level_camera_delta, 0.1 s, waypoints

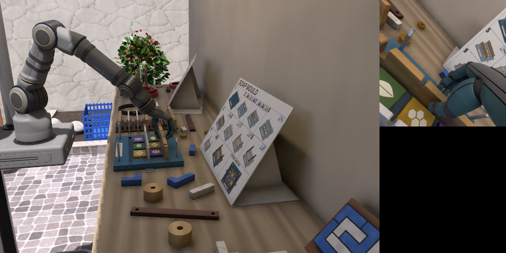R -99 425 1168, -1 100 2, 98 0 19, 20, tips 13 23 105, 18 56 106, 3 56 105. Base. Camera 490, 0 32 95, 100 0 0

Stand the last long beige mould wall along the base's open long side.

R500484501500500500501t500500500i501500500m500499500
